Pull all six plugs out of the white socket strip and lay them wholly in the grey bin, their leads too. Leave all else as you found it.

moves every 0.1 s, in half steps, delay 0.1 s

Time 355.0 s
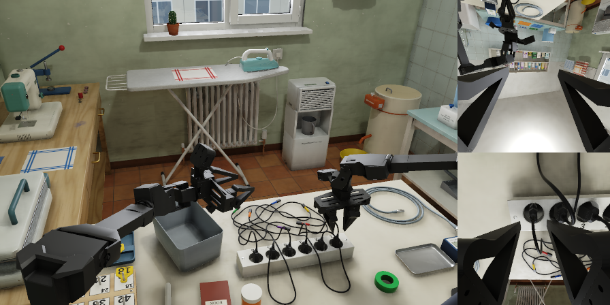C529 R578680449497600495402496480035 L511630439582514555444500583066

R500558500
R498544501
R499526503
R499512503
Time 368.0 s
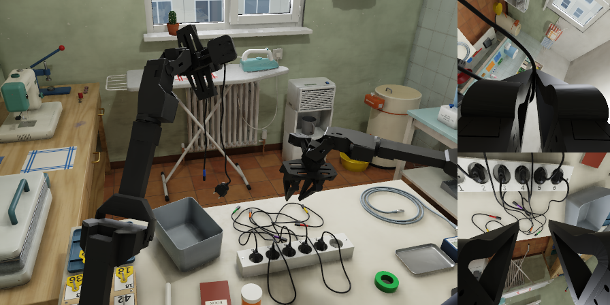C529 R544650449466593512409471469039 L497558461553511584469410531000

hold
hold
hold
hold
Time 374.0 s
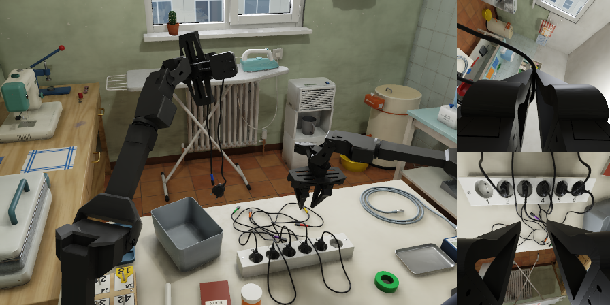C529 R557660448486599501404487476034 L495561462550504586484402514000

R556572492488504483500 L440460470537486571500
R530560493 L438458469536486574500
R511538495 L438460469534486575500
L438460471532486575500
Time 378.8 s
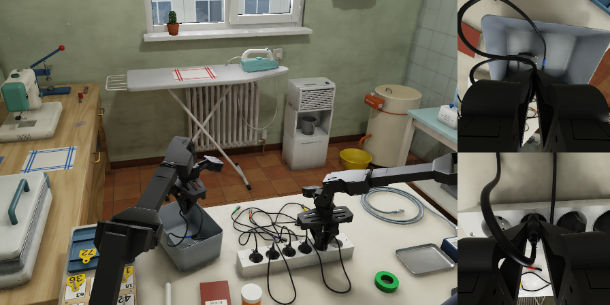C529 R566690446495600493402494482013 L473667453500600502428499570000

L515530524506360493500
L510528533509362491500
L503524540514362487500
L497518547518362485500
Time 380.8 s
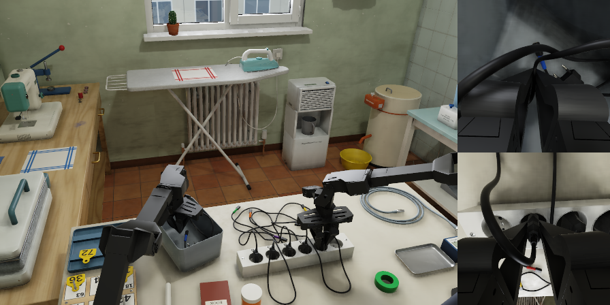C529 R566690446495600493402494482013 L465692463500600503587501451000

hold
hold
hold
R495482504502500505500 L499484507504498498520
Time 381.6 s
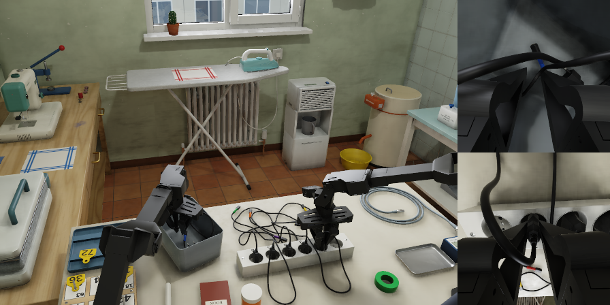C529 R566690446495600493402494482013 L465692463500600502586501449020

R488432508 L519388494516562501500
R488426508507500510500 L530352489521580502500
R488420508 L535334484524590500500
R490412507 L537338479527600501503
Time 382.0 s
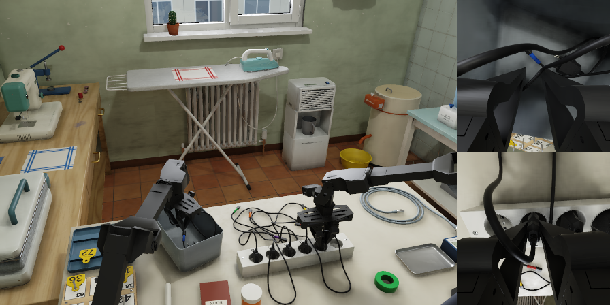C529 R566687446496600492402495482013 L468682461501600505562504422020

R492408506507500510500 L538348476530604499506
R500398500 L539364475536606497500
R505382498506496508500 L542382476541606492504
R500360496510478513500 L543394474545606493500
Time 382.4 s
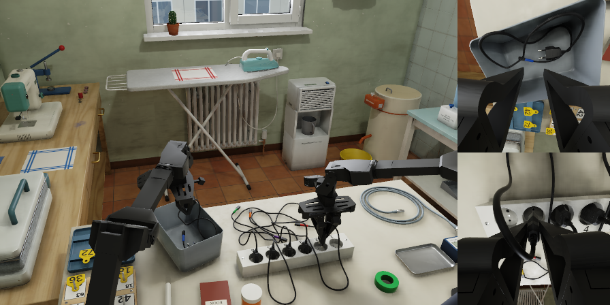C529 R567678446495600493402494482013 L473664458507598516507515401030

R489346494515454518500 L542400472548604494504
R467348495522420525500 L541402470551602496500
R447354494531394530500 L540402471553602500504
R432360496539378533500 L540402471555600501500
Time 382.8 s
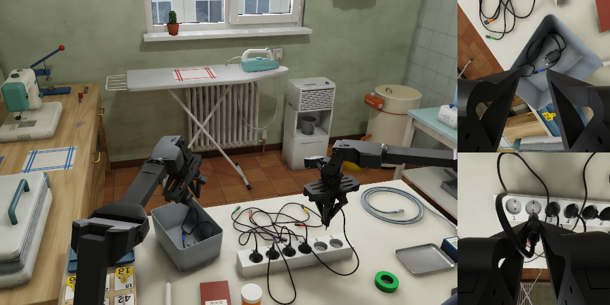C529 R565660445490599497412490454013 L479654454523593528450536421038

R427360498545372532500 L540402471559598504504
R428354500554370531500 L540404471563594504500
R428352502560374530500 L538406472568592504504
R426340501567386535500 L541412470574586504500
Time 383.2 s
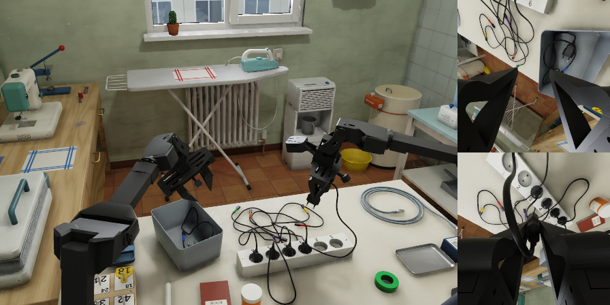C529 R554642445474596507469498405013 L486645450538585536416549475046

R423326500573400544500 L546418470580580501507
R422310498576420555500 L554426469589570497500
R430296497576438564500 L562432467596562489506
R442280493571456573500 L570440466600552483500
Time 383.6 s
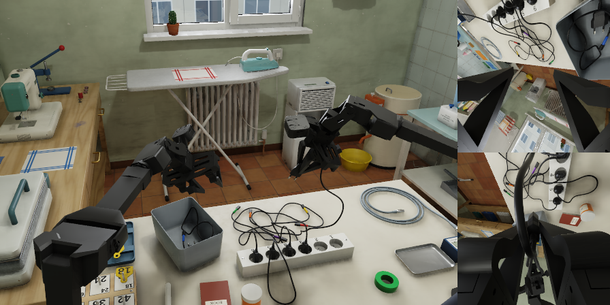C529 R541621445448584519522534408013 L493637446556568546418543537057

R454270490568466577500 L574444464600544478505
R458272490566474578500 L567448465593534477500
R460276490564480577500 L558450467581526476500
R470300487556486569500 L543452474564516477500
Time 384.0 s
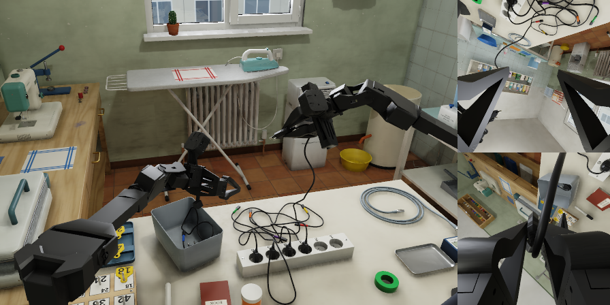C529 R531593446419550530519571432013 L505634441575536555437514577064

R482332484545490556500 L531454481548510480500
R494382487531494539500 L518460487530506484500
R502420490
hold
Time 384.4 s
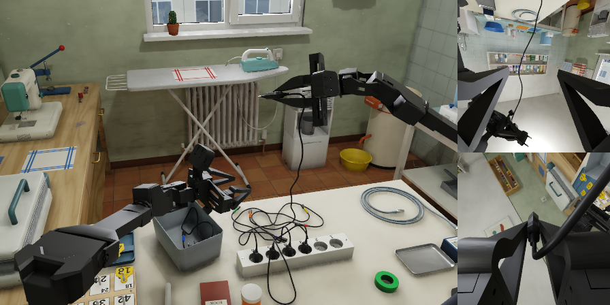C529 R526573444408520533502587451013 L510630439581515557443498582064

hold
R506474495
hold
hold
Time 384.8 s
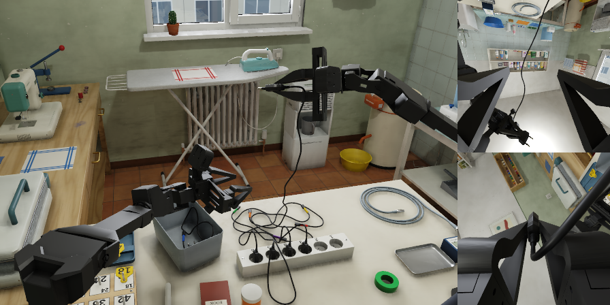C529 R526571444407518533500588452013 L510630439581514557443499582064

hold
hold
hold
hold
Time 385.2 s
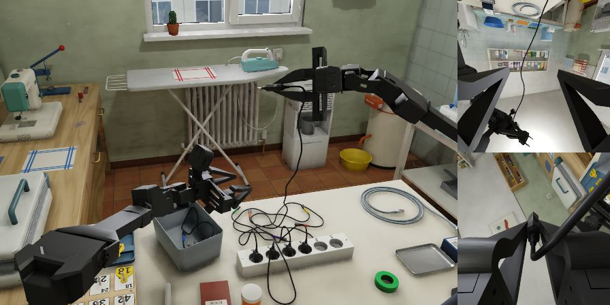C529 R526571444407518533500588452013 L510630439581514557443499582064

hold
hold
hold
hold
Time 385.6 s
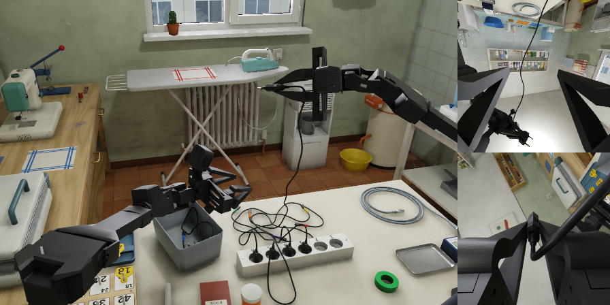C529 R526571444407518533500588452013 L510630439581514557443499582064

hold
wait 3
L527488505504504498500
L553490520504508498500
L592492542504514498500
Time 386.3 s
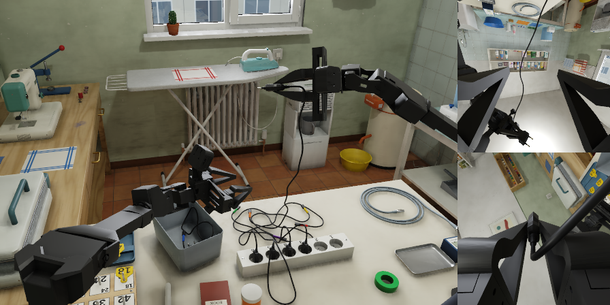C529 R526571444407518533500588452013 L511630439582514556444499583064

L619492558504518498500
L636494567504518498500
L642494569504516498493
L636492566505512498500
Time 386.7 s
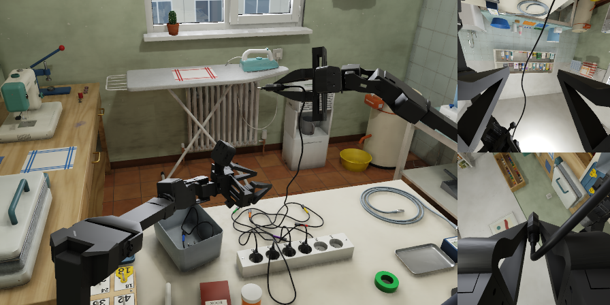C529 R526571444407518533500588452013 L529632448586514549451500587064

L621490559506510499490
L599488549
L575486538506502499460
L547482525508500498460
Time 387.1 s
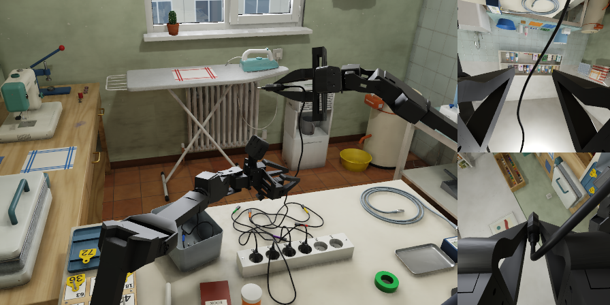C529 R526571444407518533500588452013 L547635457589514544456500590046

L524478513507500497460
hold
hold
L501472502
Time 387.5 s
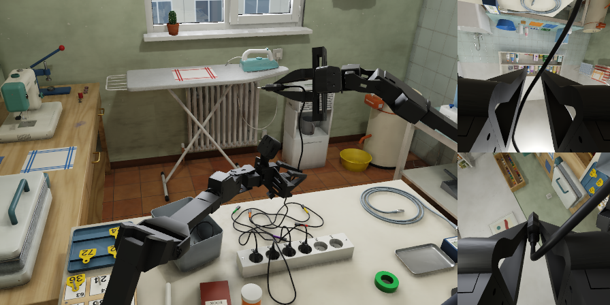C529 R526570444407518533500588452013 L552636459589514544456499590010

hold
hold
hold
hold
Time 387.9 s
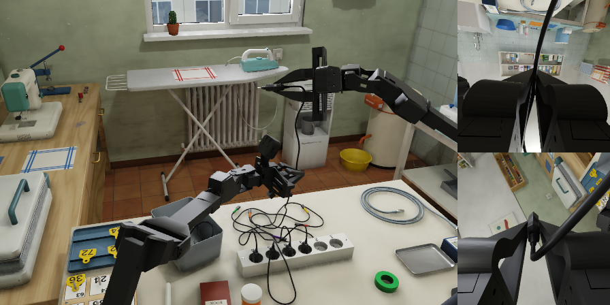C529 R526570444407518533500588452013 L552635459589514544456499590000

hold
R522488501489504509500 L486464498504498498500
R541502508471510513500 L467454495504496498500
R573518520446520520500 L437436492502492499500
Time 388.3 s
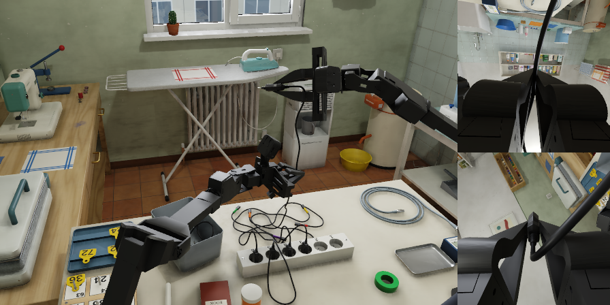C529 R526573445407519533500586449013 L552636459589514544456499590000

R608520530429528528500 L406406488505488498500
R634534538413538535500 L386380486507486497500
R644554542402544540500 L379374485507486497500
R631570537396548541500 L389368483507484497500
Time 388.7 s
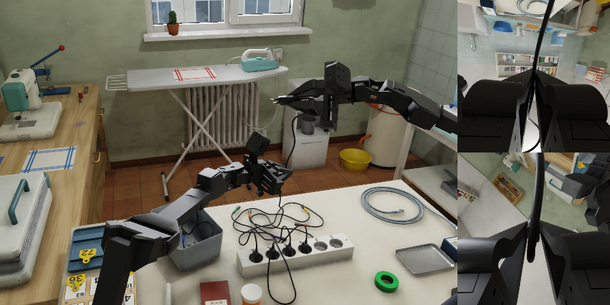C529 R539582450411524539480555419013 L539631459586517549451500587000

R608582530394548537500 L404362478509484496500
R564594519391546532500 L426348477511484495500
R523602512390546524500 L444338477514486492500
R478606501392544514500 L459328483516486491500
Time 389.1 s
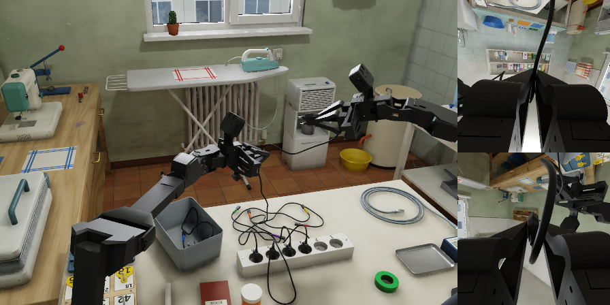C529 R554598455417534545450492414013 L525616458581516556443501582000

R441614496397540505500 L472314486519486489500
R410614491414532495500 L482306484521486488500
R392598485435522492500 L489306481523486487500
R381586486456512489500 L495312474523488487500
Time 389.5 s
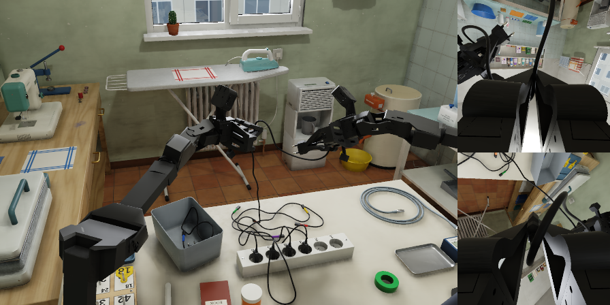C529 R545619455427557537433449446013 L521596458577511562437502578000

R378572488473504488500 L496324473521490488500
R392554490482500490500 L495354476519492489500
R413536492490498492532 L495390485515494493500
R446512492 L496430491
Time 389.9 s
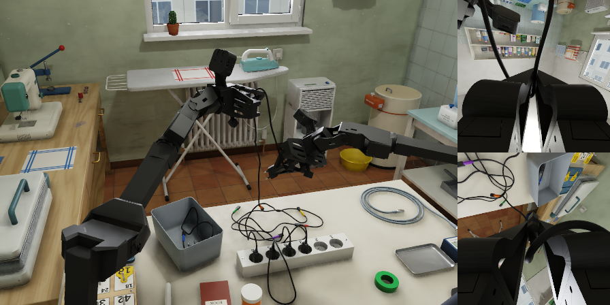C529 R527633454433568528427445459013 L521575456574502567433500574000

R473500493 L490444492508496494500
R491482491
R502474490 L491468491507498497500
R515472489501498502500 L487466491513496505500
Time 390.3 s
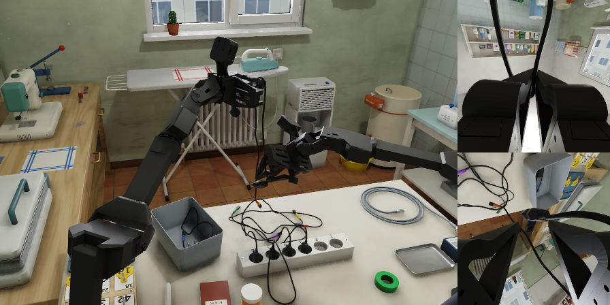C529 R523636453435571526426447459045 L521571456573501568432499573000

R526474484499498498500 L481464491525494515500
R544476476496500491500 L465456492543488536500
R561474470493500485497 L450446492561484556500
R575488466487502477500 L427432489577480577500
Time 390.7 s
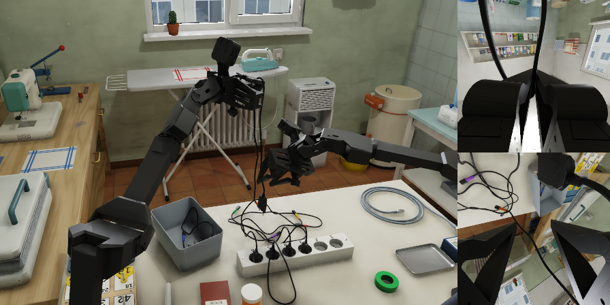C529 R526639451439575524423451460045 L520572457571503570431482570000

R583506469482502471497 L407412485588476592500
R581524474477504464500 L393398478591476603500
R577536485474508461500 L387396475589474609500
R571542492473510460500 L387408475585474613500
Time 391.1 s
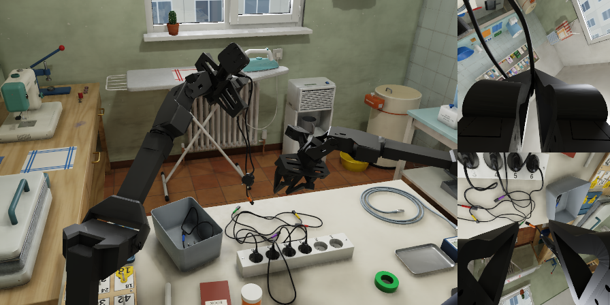C529 R538645446455588516414463466040 L508567460560507579453423543000

R565552497472512458495 L387420475579476616500
R556562497472510458500 L389432474572476619500
R551564496474510461500 L389444474565476622500
R544566495479508468500 L393456477557478626500
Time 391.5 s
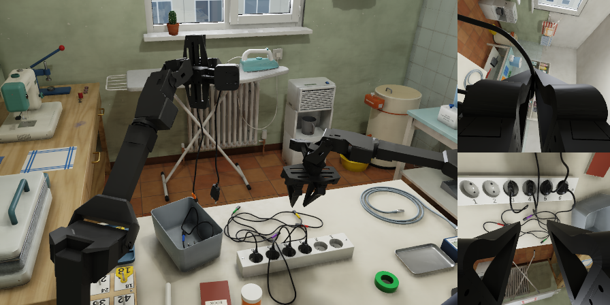C529 R549655445480598503405481475035 L492561460545509589514401502000

R534566493485508476500 L398462479552480628500
R525566493490506483500 L409464480543482619500
R516564493492504488500 L424464478536486607500
R509552496 L444462477526490581500
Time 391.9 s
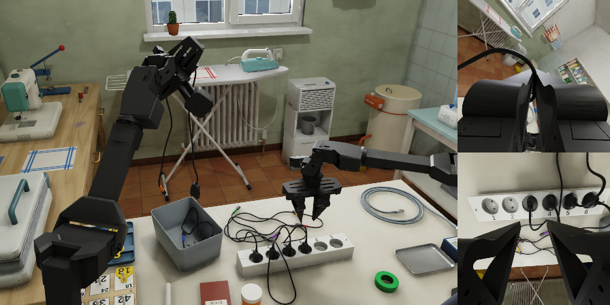C529 R554667444494600495402493480035 L478561460528512595576437485000

R504540498 L459464477519492555500
R500522500 L471462476513494529500
hold
hold
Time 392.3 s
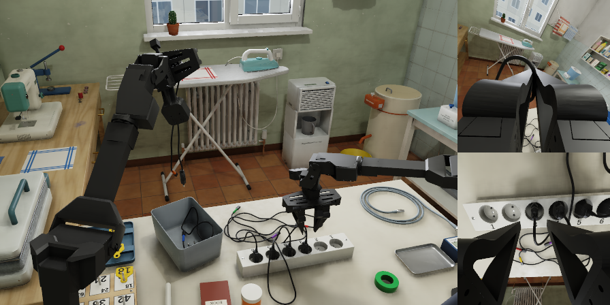C529 R555674443496600493402495481035 L472562461521514597593466485000

L489456472
hold
hold
hold
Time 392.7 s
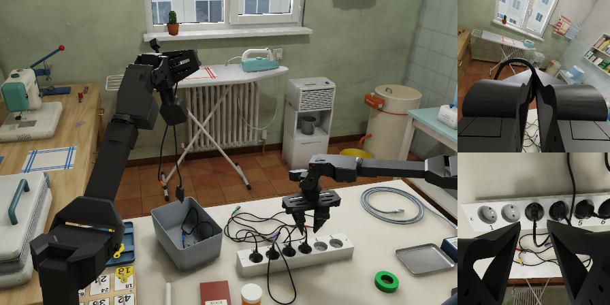C529 R555674443496600493402495481035 L472562461521514597593467485000

hold
hold
hold
hold
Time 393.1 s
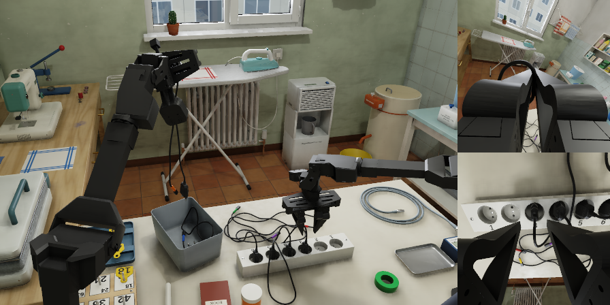C529 R555674443496600493402495481035 L472562461521514597593467485000

R498498501 L492460473508500498500
R498518501 L489484472498500501500
R496540502 L490518474485500505500
R496560502 L491566476467500509500
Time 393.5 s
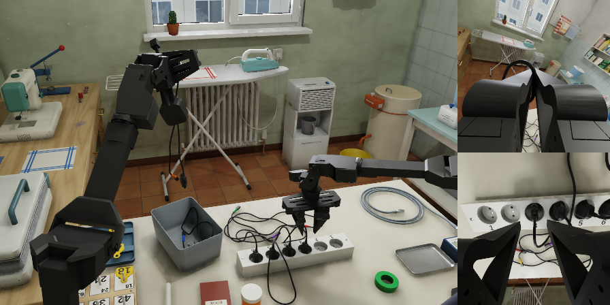C529 R555676443496600493402495481035 L472563460521516596593467485000

R498564501 L492606482450500512500
R497556499 L493632484440500512500
R497544499501500502465 L494650487434498515500
R497526499 L494670496430498515500
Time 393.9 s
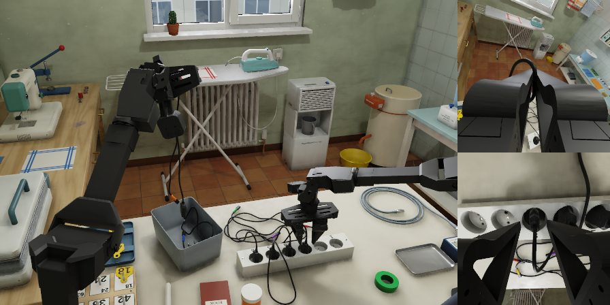C529 R555686443496600493402495481035 L472581459519544588595470494000

L494672496430494510500
L493666494430486501500
L492656493432472491500
L493650494435458483500
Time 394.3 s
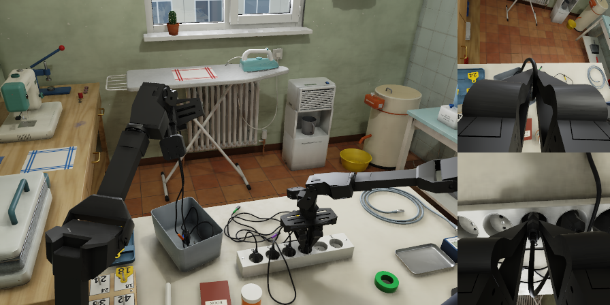C529 R555689443496600494402495481013 L471611458513576563596475509000

L494648496438442480500
L494640496443424476500
L494628492446404474500
L494608487454386472500
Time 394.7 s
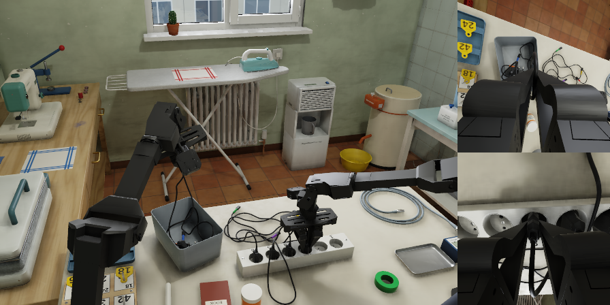C529 R555689443496600494402495481013 L471637457507593535582475551000

L495590485460376474500
L500578485467368480500
L507574486469366485500
L512562488475364489500
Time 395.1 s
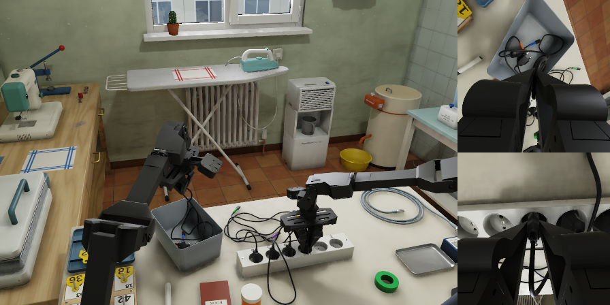C529 R555689443496600494402495481013 L471655455503599514522486596000

L518550492481362491500
L523538496489362494500
L523530503496362495500
L522528510500362496500
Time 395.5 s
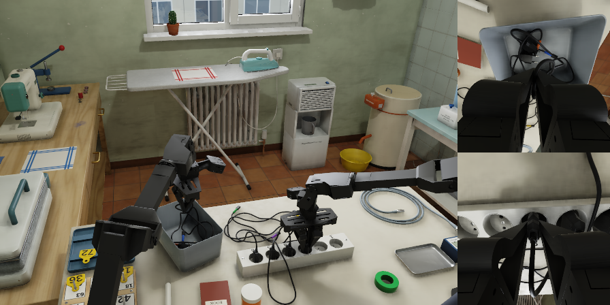C529 R555689443496600494402495481013 L473666453500600502444498583000

L521526517504362494500
L516528526507362492500
L510524533511362491500
L504524542515362489500
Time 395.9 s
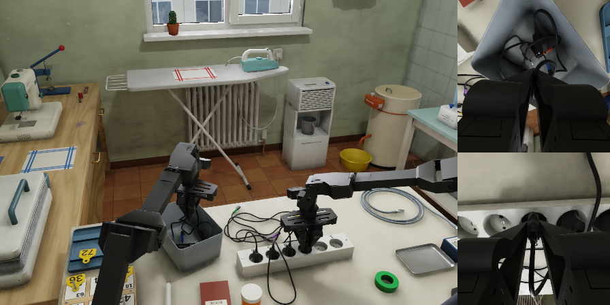C529 R555689443496600494402495481013 L475672455500600503401500515000

L497522546516362486500
L488522545513362485500
L479522540511360482500
L472520535507358481500
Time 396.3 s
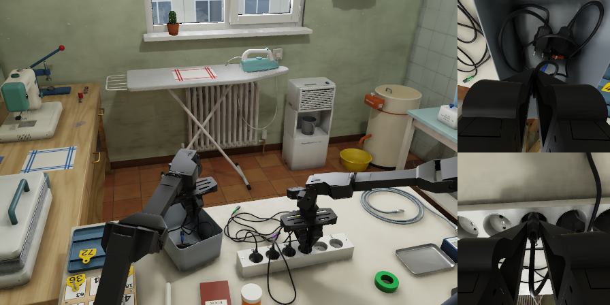C529 R555689443496600494402495481013 L475678461502600509421507439000

L470518531505358482500
L469522523501360482500
L471520518499360483500
L471514513498362486500
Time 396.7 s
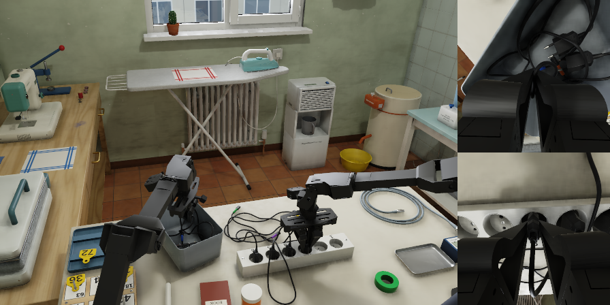C529 R555689443496600494402495481013 L471683465502599511493512401000

L471516504494364487500
L476516500491376491500
L479512497492390493500
L485506496493414494500
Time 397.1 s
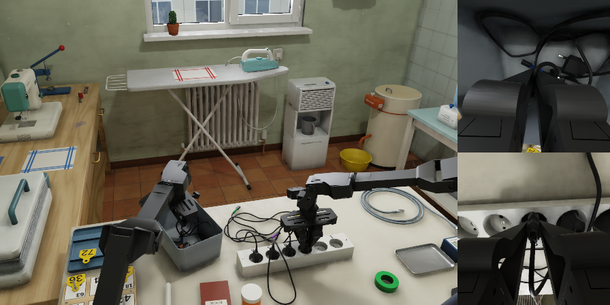C529 R555689443496600494402495481013 L467689465501600507565505424000

L488498499497438497500
L493492499499464498500
hold
hold
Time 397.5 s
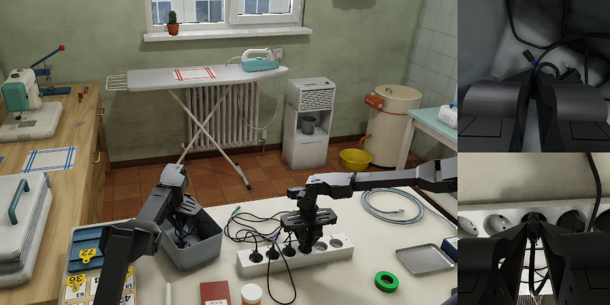C529 R555689443496600494402495481013 L465691463500600503587501450000

R493480503502500505500 L498484505502498499520
R489464505503500507500 L498482505504500498500
R488456508504500509500 L502470504504510500500
R487448506 L505450502508524498500
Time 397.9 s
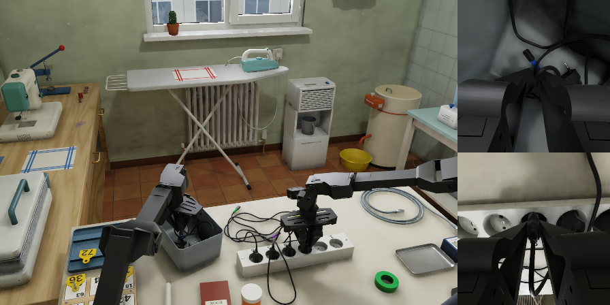C529 R555689443496600494402495481013 L465691463500600503587501451019

R485440507 L512424497511544499500
R486432508505500511500 L518392492513562500500
R486426508 L527354488521580502500
R488420508 L534336482523592503500
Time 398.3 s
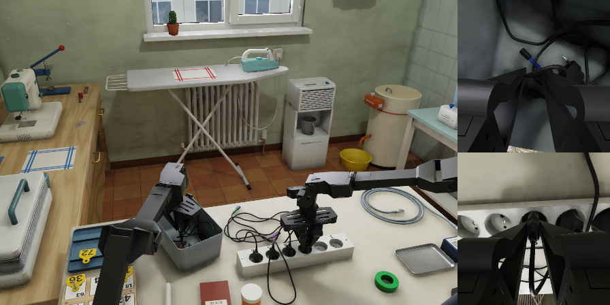C529 R555688443497600493402496481013 L466686462500600504572502430020

R490408507 L540338477527600501503
R492398506505500511500 L541350475530604499506
R497384503 L542368472535606495500
R505372502504498509500 L540382473541606492504
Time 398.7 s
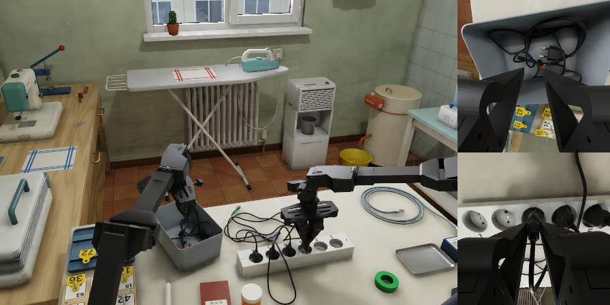C529 R555680443496600493402495481013 L472668459505599513521511403026

R504352500509480516500 L541392475545604493500
R496340502514456522500 L541398475548604494504
R479344503524424529500 L541402475551602496500
R464354503533398533500 L541404470553600500504
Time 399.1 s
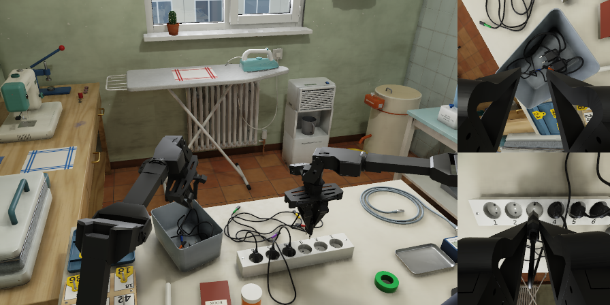C529 R555664443493600495406492466013 L478656455519595525462531413034

R450362501541380536500 L540404471558598502500
R443362500548372537500 L539404469561598503504
R441358501556372536500 L539404469563596504500
R444350502563376537500 L539406469566592505505
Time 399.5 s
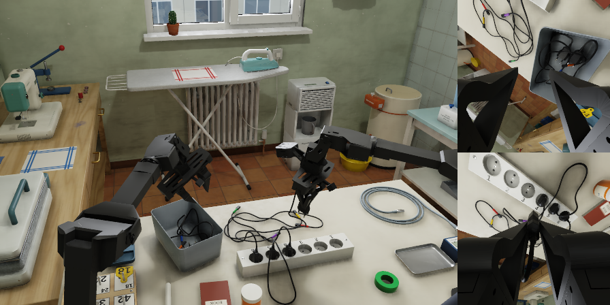C529 R548648444478598504451492413013 L484647451535587535422547460042

R446330503572386542500 L540410471572586504500
R446308503578398550500 L546416470580578503506
R450284501580418560500 L555426471591570496500
R454268501579438567500 L565434468596562489506
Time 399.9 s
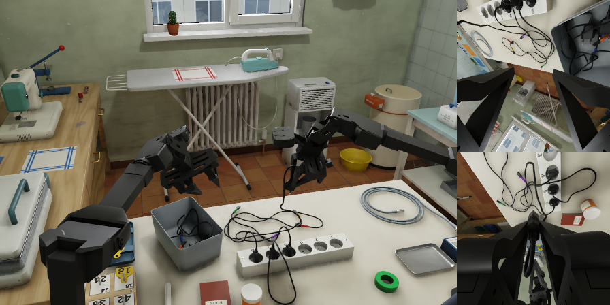C529 R539629445454588515514524404013 L491639447551574543414546522053

R460266499573456572500 L575442466600554483500
R465268496569468574500 L576446463600544478505
R473272493565476576500 L570450466593534477500
R479274492565482574500 L559452471581526476500
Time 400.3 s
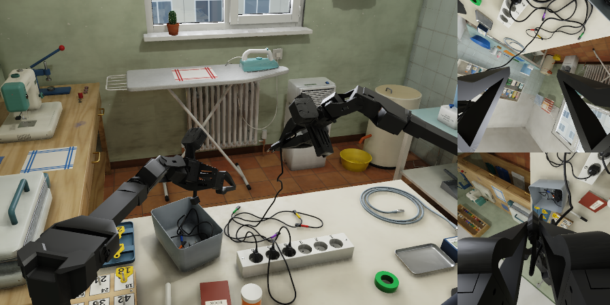C529 R530601446423558528522564426013 L503634442572544554433523571064

R489294490554486565500 L544454476564518477500
R498324490544492553500 L530456480548512480500
R507370490528496538500 L518466485528506485500
R511412491 L510474489515502489500
